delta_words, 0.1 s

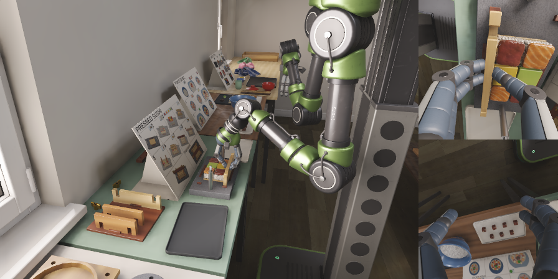R 406 416 1549, 0 100 0, -41 0 -91, 92, tips 0 -55 145, 12 54 147, -12 54 147. L 76 560 1011, 4 100 0, -97 4 22, 6, tips 0 12 145, 12 -11 147, -12 -11 147. Base. Camera 1428, 0 41 91, 100 0 0

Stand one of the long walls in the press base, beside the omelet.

R right 0 open 1t500500500i500500500m500500500 L right 0 close 6t500496498i500504498m500504498 B500500500
